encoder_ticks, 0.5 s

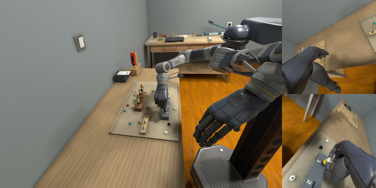R joints 57 71 -88 94 95 -63 -38, 473 -154 877, -2 2 -100, 35 94 1, 4, tips 18 33 106, 19 60 108, 7 43 70, -10 41 62, -21 40 56. L joints -49 97 60 116 -75 -99 -63, 442 230 1088, 0 0 -100, -100 0 0, 96, tips 15 12 123, 21 -106 124, 4 -106 125, -13 -107 122, -28 -104 102. Torso joints 539. Base. Camera 669 457 1402, -9 -83 -55, -98 15 -8
2697,2858,1046,3114,3126,1333,1611,4,18,33,106,19,60,108,7,43,70,-10,41,62,-21,40,56,1493,3146,2730,3369,1198,921,1331,96,15,12,123,21,-106,124,4,-106,125,-13,-107,122,-28,-104,102,539,0,0,2048

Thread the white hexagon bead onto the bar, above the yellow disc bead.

2698,2845,1036,3110,3114,1341,1604,8,18,29,107,19,63,108,7,43,70,-10,41,62,-21,39,56,1493,3146,2731,3369,1198,921,1331,96,15,12,123,21,-106,124,4,-106,125,-13,-107,122,-28,-104,102,539,0,0,2048
